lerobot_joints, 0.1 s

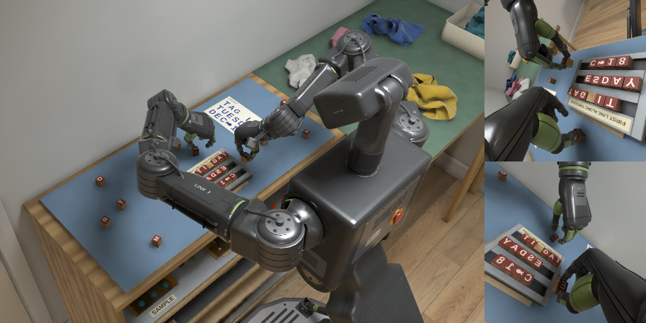R joints 96 34 -110 129 -135 80 -77, 415 -82 90, 1 0 -100, 100 2 1, 7, tips 16 30 124, 16 60 125, 6 45 63, -10 42 56, -22 41 51. L joints 85 13 -97 57 128 -65 -97, 542 -21 72, 20 -13 -97, 57 82 1, 17, tips 15 -24 124, 15 -69 126, 6 -44 72, -10 -40 66, -22 -39 58. Torso joints 386. Base. Camera -299 726 1203, 46 -51 -73, -70 -71 6
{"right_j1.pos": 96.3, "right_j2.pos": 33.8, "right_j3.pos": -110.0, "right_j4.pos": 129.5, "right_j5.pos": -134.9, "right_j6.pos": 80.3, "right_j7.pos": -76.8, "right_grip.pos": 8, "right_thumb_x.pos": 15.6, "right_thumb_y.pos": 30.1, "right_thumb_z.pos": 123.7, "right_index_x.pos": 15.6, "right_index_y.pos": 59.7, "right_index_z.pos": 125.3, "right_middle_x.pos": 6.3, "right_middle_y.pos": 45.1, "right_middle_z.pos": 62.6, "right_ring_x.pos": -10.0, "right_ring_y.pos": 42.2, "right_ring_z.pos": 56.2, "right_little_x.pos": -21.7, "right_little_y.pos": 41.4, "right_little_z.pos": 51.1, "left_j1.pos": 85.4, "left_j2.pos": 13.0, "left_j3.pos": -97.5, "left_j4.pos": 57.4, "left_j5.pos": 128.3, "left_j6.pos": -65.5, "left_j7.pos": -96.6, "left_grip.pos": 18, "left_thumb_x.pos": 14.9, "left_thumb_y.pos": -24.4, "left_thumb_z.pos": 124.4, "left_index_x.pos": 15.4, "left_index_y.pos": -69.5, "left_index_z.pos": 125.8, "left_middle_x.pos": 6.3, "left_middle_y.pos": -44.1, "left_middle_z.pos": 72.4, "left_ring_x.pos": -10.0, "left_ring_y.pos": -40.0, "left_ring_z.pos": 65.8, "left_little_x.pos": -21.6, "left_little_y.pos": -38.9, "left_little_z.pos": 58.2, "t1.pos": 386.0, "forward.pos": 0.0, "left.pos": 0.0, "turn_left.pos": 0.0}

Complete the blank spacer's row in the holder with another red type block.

{"right_j1.pos": 94.5, "right_j2.pos": 27.5, "right_j3.pos": -108.9, "right_j4.pos": 127.8, "right_j5.pos": -134.7, "right_j6.pos": 83.2, "right_j7.pos": -72.5, "right_grip.pos": 0, "right_thumb_x.pos": 16.3, "right_thumb_y.pos": 43.6, "right_thumb_z.pos": 119.7, "right_index_x.pos": 17.9, "right_index_y.pos": 46.1, "right_index_z.pos": 120.5, "right_middle_x.pos": 6.2, "right_middle_y.pos": 45.1, "right_middle_z.pos": 62.6, "right_ring_x.pos": -10.5, "right_ring_y.pos": 41.8, "right_ring_z.pos": 56.8, "right_little_x.pos": -21.3, "right_little_y.pos": 41.4, "right_little_z.pos": 51.1, "left_j1.pos": 84.8, "left_j2.pos": 14.1, "left_j3.pos": -98.5, "left_j4.pos": 58.6, "left_j5.pos": 125.8, "left_j6.pos": -56.7, "left_j7.pos": -86.9, "left_grip.pos": 18, "left_thumb_x.pos": 14.8, "left_thumb_y.pos": -24.5, "left_thumb_z.pos": 124.4, "left_index_x.pos": 15.3, "left_index_y.pos": -69.9, "left_index_z.pos": 125.9, "left_middle_x.pos": 6.3, "left_middle_y.pos": -44.1, "left_middle_z.pos": 74.4, "left_ring_x.pos": -10.1, "left_ring_y.pos": -39.8, "left_ring_z.pos": 65.1, "left_little_x.pos": -20.7, "left_little_y.pos": -38.9, "left_little_z.pos": 59.3, "t1.pos": 385.0, "forward.pos": 0.0, "left.pos": 0.0, "turn_left.pos": 0.0}
